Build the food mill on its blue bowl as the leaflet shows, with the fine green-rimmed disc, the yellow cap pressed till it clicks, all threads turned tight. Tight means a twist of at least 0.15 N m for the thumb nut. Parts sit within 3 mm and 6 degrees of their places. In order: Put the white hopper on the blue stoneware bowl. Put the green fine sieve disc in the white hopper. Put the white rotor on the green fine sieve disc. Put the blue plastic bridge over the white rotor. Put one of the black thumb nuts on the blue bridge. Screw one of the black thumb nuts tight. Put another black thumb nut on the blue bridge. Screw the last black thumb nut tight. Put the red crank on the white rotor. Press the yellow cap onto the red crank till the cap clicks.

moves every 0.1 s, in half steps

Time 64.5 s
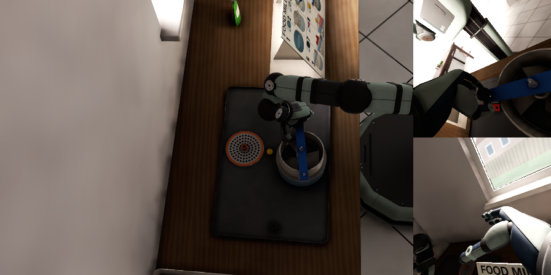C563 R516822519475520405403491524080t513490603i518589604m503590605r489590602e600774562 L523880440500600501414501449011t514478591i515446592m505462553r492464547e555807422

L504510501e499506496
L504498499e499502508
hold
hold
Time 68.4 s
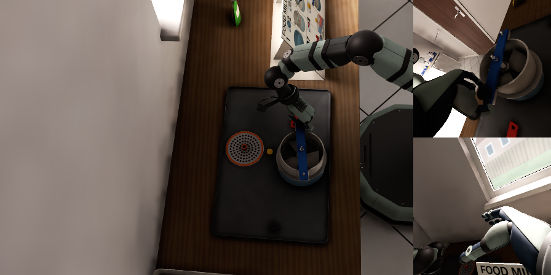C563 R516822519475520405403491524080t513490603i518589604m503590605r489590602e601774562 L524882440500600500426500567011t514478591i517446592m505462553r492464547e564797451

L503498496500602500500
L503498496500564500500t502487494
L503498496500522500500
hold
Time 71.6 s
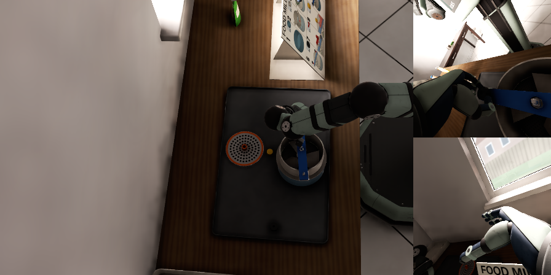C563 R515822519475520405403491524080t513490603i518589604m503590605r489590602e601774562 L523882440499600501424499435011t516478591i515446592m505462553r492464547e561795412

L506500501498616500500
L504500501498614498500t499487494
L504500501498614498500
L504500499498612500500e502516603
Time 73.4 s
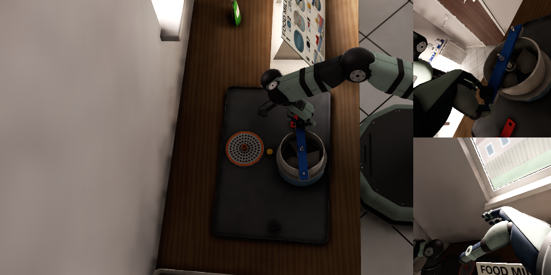C563 R516822519475520405403491524080t513490603i518589604m503590605r489590602e601774562 L523881441500600500408500539014t516480591i514444593m505462553r492464547e558802440

L500490498500414500500t499506501i499493499m500501502r500501502
L500492498500400500500t498508500i499490499m500500505r500501504
L500496498500390500500t498505499i499493499m500500505r500501504
L502498498500388502500m500500505r500501505
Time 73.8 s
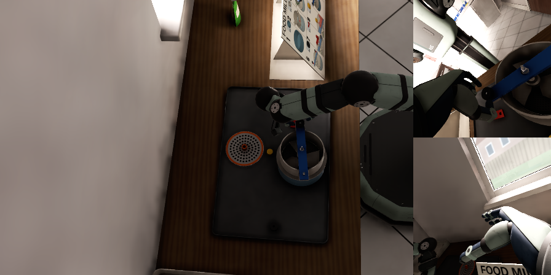C563 R515822519475520405403491524080t513490603i518589604m503590605r489590602e601774562 L523879441500600500405500469025t514487591i513435591m505463557r492465550e558799420

L502498498500388502500m500500504r500501504
L500498498500388500500m500501504r500501504
L500498498502388500500r500501503
L500498498502388502500
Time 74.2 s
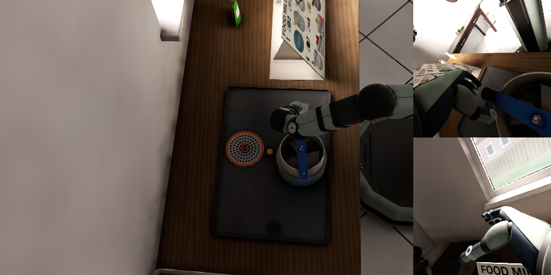C563 R516822519475520405403491524080t513490603i518589604m503590605r489590602e601774562 L523879440501600500459500409025t514487590i513435591m505463562r492466554e565790407

L501498496500388502500e549456452
L501498496500388502500
L501498496500388502500
L500498498500388502500
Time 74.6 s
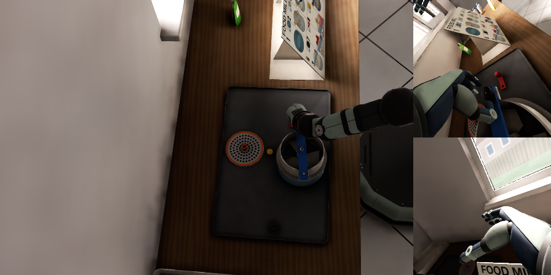C563 R516822519475520405403491524080t513490603i518589604m503590605r489590602e600774562 L523879440501600500540499409025t514487590i513435591m505464562r492466555e576781399

L500498498500388502500
L502498498500388502500
L502498498500390502500e501476563
L502498500500396502500e488494555
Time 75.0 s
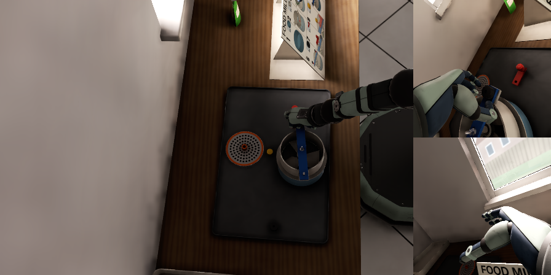C563 R516822519475520405403491524080t513490603i518589604m503590605r489590602e600774562 L523879439501600500594499467025t514487590i513435591m505464562r492466555e580773407

L502498500500402502500e480500574
L500498500500404502500
L502500500500398500500
L502500502500392500500
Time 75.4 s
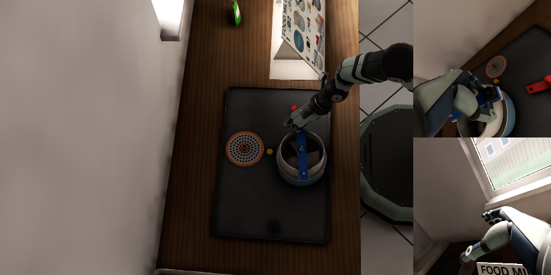C563 R516822519475520405403491524080t513490603i518589604m503590605r489590602e600774562 L523879439501600501592499538025t514487590i513435591m505464562r492466555e577773426

L502500502498386502500
L502500502498388502500
L504500503500388500500
L504500501502386500500
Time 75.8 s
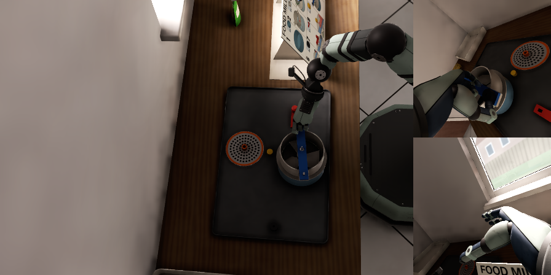C563 R516822519475520405403491524080t513490603i518589604m503590605r489590602e600774562 L523879439500600500534500594025t514487590i513435591m505464562r492466555e572781443

L504500501500386502500
L504500501500386502500
L504502501500388500500e472574539
L502502500502388500500e477572537
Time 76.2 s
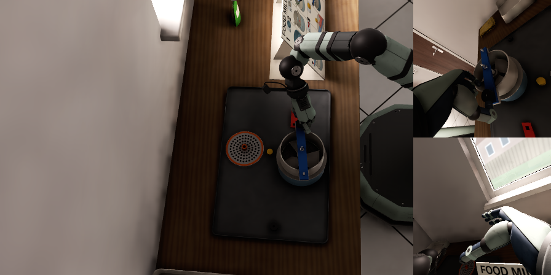C563 R516822519475520405403491524080t513490603i518589604m503590605r489590602e600774562 L524879440500600500450500587025t514487590i513435591m505464562r492466555e565795451

L502498502502390500500e477562517
L504498501502390500500e474548486
L504500499500388500500e470532453
L502500498500390500500e470518427
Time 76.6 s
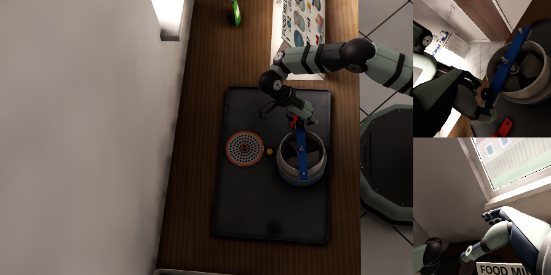C563 R516822519475519405403491524080t513490603i518589604m503590605r489590602e601774562 L523879441499600500403499523025t514487590i513435591m505464562r492466555e560805448

L502500498502398502500e473508405
L504500499502408502500e479506392
L504500499500422500500e487512391
L504500501500434500500e495518392
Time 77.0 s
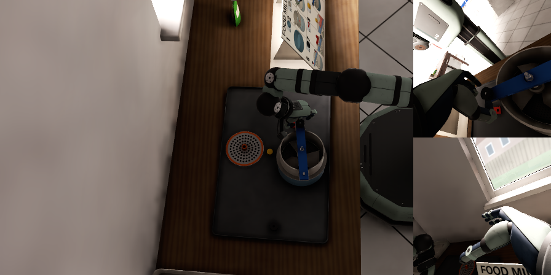C563 R516822519475520405403491524080t513490603i518589604m503590605r489590602e601774562 L523879440500600499410500456025t514487590i513435591m505464562r492466555e555806426

L502498500502456500500
hold
hold
hold
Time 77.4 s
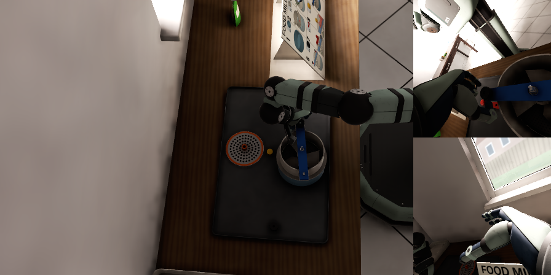C563 R516822519475520405403491524080t513490603i518589604m503590605r489590602e601774562 L523879440500600500421500439025t514487590i513435591m505464562r492466555e555809415

hold
L506500501500500502500
Lt500498500i500502501
L508506499t500495500i500505501
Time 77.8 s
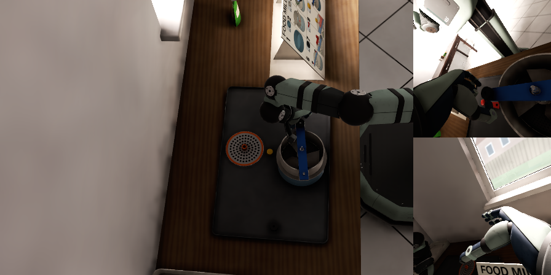C563 R516822519475520405403491524080t513490603i518589604m503590605r489590602e601774562 L523879440499600500420499439025t514487590i513435591m505464562r492466555e555809414

L508510501
L508512501t500497500i501505500e501500496
L506508501t500498500i501505500
Li501505500
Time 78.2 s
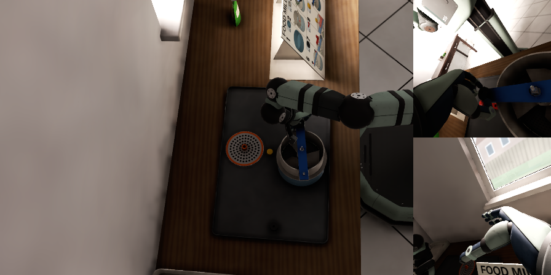C563 R516822519475520405403491524080t513490603i518589604m503590605r489590602e601774562 L523881441500600500420499439017t514482590i514441592m505464562r492466555e555809412

L504500501500502500500t500498500i500505500
Lt500497500i500505500e501492510
L504500501500510500500t501496500i501505500
L504500499500528500500i500500499
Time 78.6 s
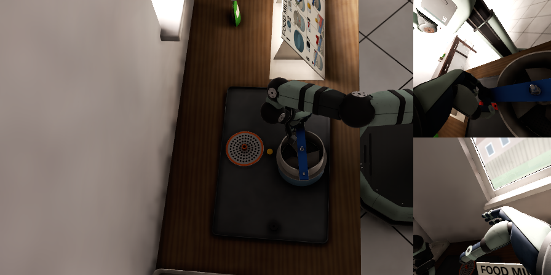C563 R516822519475520405403491524080t513490603i518589604m503590605r489590602e601774562 L523882441500600500418500442012t514480591i514446592m505464562r492466555e556808413

L504500499500550500500t501497499i501504498
L504500499500570500500t500493497i501509495m500500498r500500498
L506498499500586500500t500488495i502514493m500500497
L506498497500600500500r500500497
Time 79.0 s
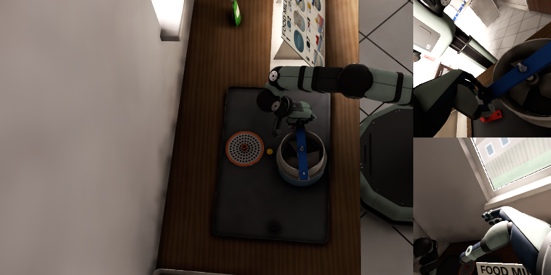C563 R515822519475520405403491524080t513490603i518589604m503590605r489590602e601774562 L523882441499600500402499479011t515478590i515446592m505464561r492466555e557803433

L505498497498608500500t500487495i503514493m500500497
L505496497498614500500m500500497r500500498
L503496496500616498500r500500498
L503498494500612498500
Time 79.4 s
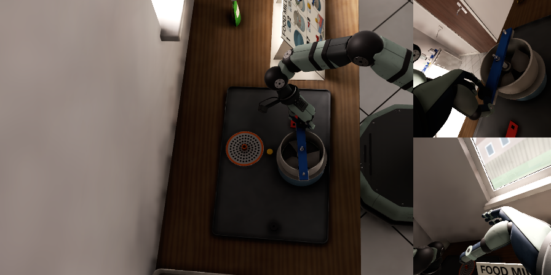C563 R516822519475520405403491524080t513490603i518589604m503590605r489590602e601774562 L524882441500600500424500564010t514478591i516446592m505464557r492466552e565796452

L503498496500578500500m500500497r500500498
L503498496500532500500
Lr500500498
L500500498500500500500
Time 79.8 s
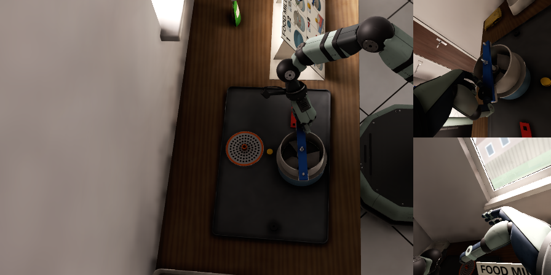C563 R516822519475520405403491524080t513490603i518589604m503590605r489590602e601774562 L524882440500600500451500587010t514478591i516446592m505464554r492466550e570792457

L502498498m500499499r500499498
hold
hold
hold
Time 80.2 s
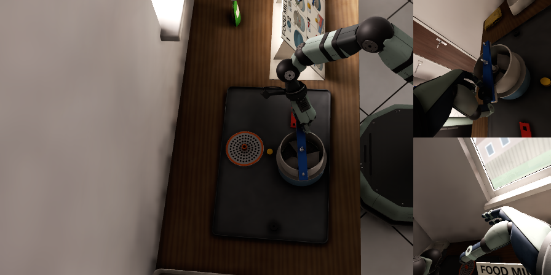C563 R516822519475520405403491524080t513490603i518589604m503590605r489590602e601774562 L524882440500600500451500587011t514478591i516446592m505463553r492465548e570792457

Lm500500499r500499499e491508493
Le484512486
Le480516485
Le482518485
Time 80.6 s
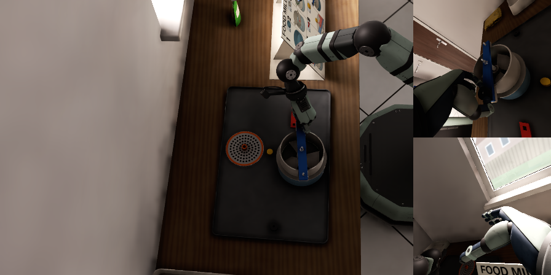C563 R516822519475520405403491524080t513490603i518589604m503590605r489590602e601774562 L524882440500600501451500587011t514478591i516446592m505463553r492464547e568793454

Le482520487
L502498498e482520487
L502498498500510502500e487510490
L502500498500526500500
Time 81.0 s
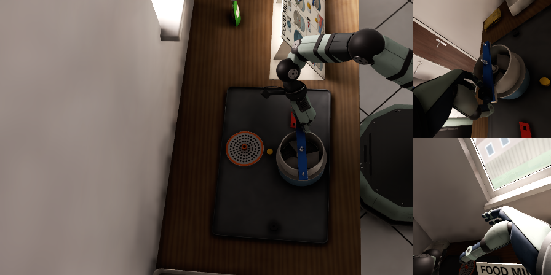C563 R516822519475520405403491524080t513490603i518589604m503590605r489590602e601774562 L524882440500600501453499588011t514478591i516446592m505463552r492464547e565795450

L502498498500546500500
L505498497500564500500t502488494
L503498496500584500500
L503498496500602500500
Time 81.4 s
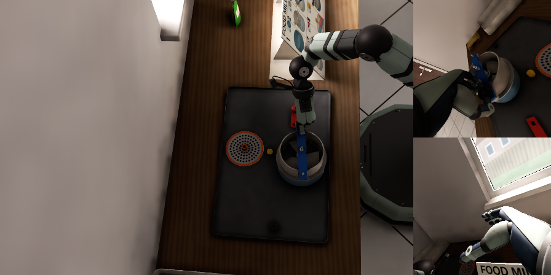C563 R516822519475520405403491524080t513490603i518589604m503590605r489590602e601774562 L524882440500600500497500600011t515478591i516446592m505463552r492464547e569788448

L501498496500612498500
L501498496500616498500
L501498496500616500500
L501498496502614500500
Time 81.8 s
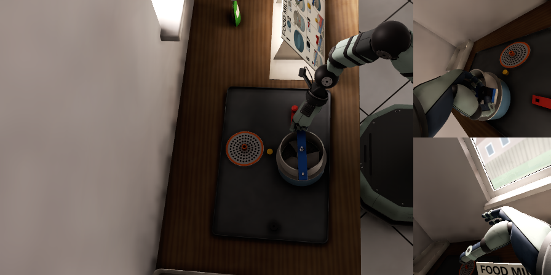C563 R516822519475519405403491524080t513490603i518589604m503590605r489590602e600774562 L524882440501600500573500568011t515478591i516446592m505463552r492464547e576777441

L500498498502610500500
L500498498502602500500
L498498498500594500500e504496396
L498498498500590500500
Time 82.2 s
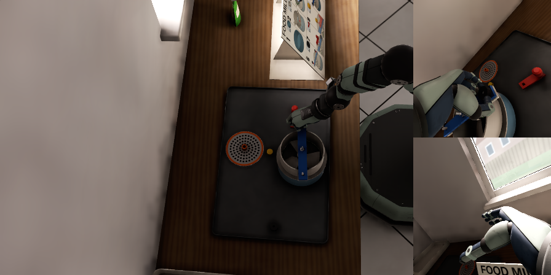C563 R516822519475520405403491524080t513490603i518589604m503590605r489590602e600774562 L524882440501600500600499498011t515478591i516446592m505463552r492464547e578773420

L498498500500592500500
L498498500500598498500
L498498500500608498500
L498498502502616500500
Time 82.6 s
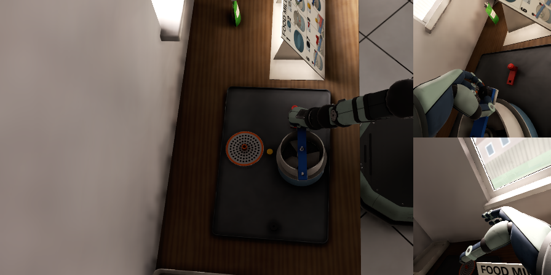C563 R516822519475520405403491524080t513490603i518589604m503590605r489590602e600774562 L523882440501600499574499432011t516478591i516446592m505463552r492464547e578778400

L500500502502618500500
L502500502500618500500
L502498502498620498500
L502498502498620498500
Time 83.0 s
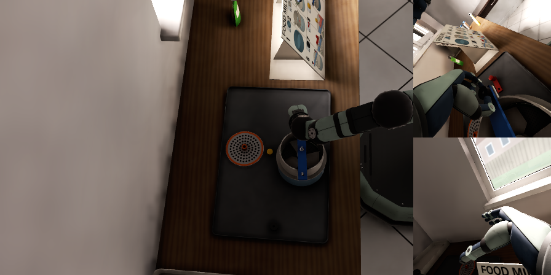C563 R516822519475520405403491524080t513490603i518589604m503590605r489590602e600774562 L523882440499600500507500400011t516478591i516446592m505463552r492464547e570786401

L504500503498618498500
L504500503498616500500
L506498501500618500500
L506500501498618498500
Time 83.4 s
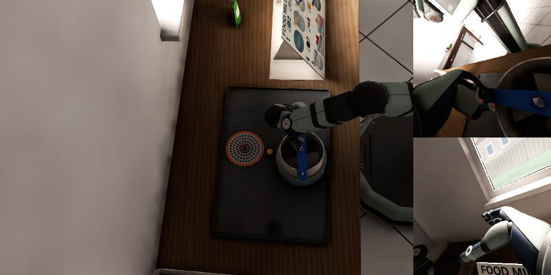C563 R515822519475520405403491524080t513490603i518589604m503590605r489590602e600774562 L523882441499600501422499438011t516478591i516446592m505463552r492464547e560796414

L504500501498618498500
L504500501498616500500
L504500499498616500500
L504498499498606500500
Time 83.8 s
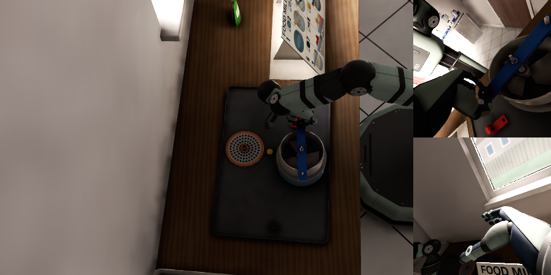C563 R516822519475520405403491524080t513490603i518589604m503590605r489590602e601774562 L524882440500600501402499520011t516478591i516446592m505463552r492464547e558801435

L504500499500586500500
L504498499500556500500
L502498498498526500500
L502498498
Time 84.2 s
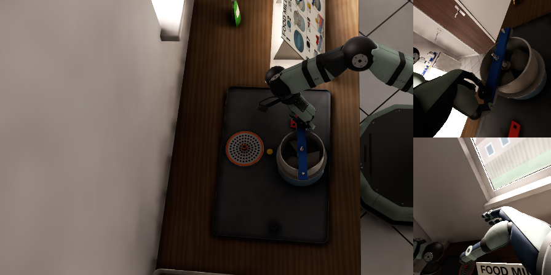C563 R516822519475520405403491524080t513490603i518589604m503590605r489590602e600774562 L524882440500600500420500560011t516478591i516446592m505463552r492464547e561803451

L502498498500500502500
hold
hold
Lt500494497i500508497
L502498498500498500500t501500500i500501500
